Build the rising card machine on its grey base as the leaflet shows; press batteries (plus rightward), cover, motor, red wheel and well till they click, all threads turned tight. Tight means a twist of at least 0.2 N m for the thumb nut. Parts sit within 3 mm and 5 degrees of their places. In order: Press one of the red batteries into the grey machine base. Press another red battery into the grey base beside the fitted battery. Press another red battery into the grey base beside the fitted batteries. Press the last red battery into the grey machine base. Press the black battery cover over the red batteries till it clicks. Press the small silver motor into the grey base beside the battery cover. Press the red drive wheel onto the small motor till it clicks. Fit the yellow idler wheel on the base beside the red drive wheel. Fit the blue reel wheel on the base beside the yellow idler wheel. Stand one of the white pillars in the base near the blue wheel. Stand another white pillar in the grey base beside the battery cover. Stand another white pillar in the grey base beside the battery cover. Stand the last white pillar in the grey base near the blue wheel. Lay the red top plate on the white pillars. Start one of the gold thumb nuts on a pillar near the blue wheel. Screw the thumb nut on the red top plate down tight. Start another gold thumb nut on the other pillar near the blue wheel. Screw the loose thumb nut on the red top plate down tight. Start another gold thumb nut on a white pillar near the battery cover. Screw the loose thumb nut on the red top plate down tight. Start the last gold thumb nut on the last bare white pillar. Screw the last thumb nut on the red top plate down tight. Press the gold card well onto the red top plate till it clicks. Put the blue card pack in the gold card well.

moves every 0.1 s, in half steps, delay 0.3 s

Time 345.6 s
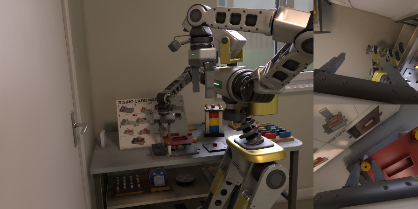C511 R503616607500600500598500480032e549534655 L529532444500600500485500599110e590495410

R500500500500384500500
R500500500500382500500
R500500500500382500500
R500500500500382500500
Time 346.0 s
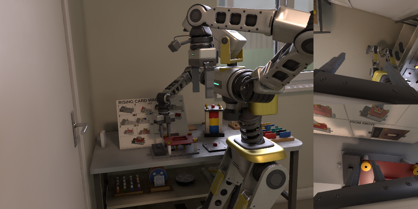C511 R503616607500600500583500556032e549534655 L529532444500600500485500599110e590495410

R500500500500382500500
R500500500500384500500
R500500500500384500500
R500500500500382500500
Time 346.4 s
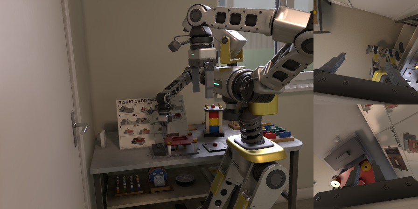C511 R503616607500600500509500600032e549534655 L529532444500600500485500599110e590495410

R500500500500382500500
R500500500500382500500
R500500500500384500500
R500500500500384500500
